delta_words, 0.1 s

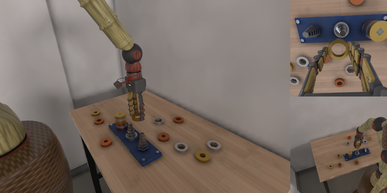R -57 391 684, 0 100 0, -56 0 83, 57. Base. Camera 533, -2 41 91, 100 6 0

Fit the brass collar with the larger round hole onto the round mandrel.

R left 31 up 2 near 8 tipleft 1 close 16
